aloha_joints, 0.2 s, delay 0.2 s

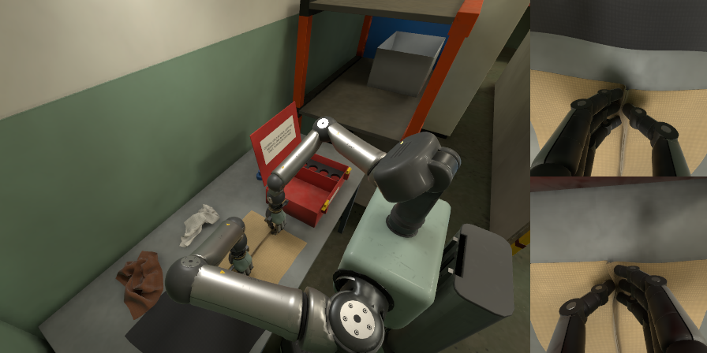R joints 100 25 -127 105 -56 0 -13, 480 -137 19, 0 0 -100, -100 -1 0, 3, tips 0 -14 145, 23 3 147, 0 7 147, -23 2 147. L joints 97 24 -122 104 -60 -1 -13, 477 122 19, -1 0 -100, 100 -1 -1, 3, tips 0 14 145, 23 -3 147, 0 -7 147, -23 0 147. Torso joints 737. Base. Camera 119 457 1016, 42 -60 -69, -82 -57 -1
[1.685, 0.423, -2.134, 1.815, -1.042, -0.011, -0.224, 0.03, 0.000, 0.014, 0.145, 0.023, -0.003, 0.147, 0.000, -0.007, 0.147, -0.023, 0.000, 0.147, 1.737, 0.431, -2.215, 1.831, -0.977, 0.008, -0.232, 0.02, 0.000, -0.014, 0.145, 0.023, 0.003, 0.147, 0.000, 0.007, 0.147, -0.023, 0.002, 0.147, 0.737, 0.000, 0.000, 0.000]

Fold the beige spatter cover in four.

[1.679, 0.422, -2.136, 1.808, -1.039, -0.012, -0.228, 0.00, 0.000, -0.014, 0.130, 0.023, 0.009, 0.139, 0.000, 0.009, 0.139, -0.023, 0.014, 0.138, 1.732, 0.430, -2.218, 1.827, -0.976, 0.007, -0.233, 0.00, 0.000, 0.014, 0.130, 0.023, -0.009, 0.140, 0.000, -0.009, 0.140, -0.023, -0.013, 0.139, 0.736, 0.000, 0.000, 0.000]
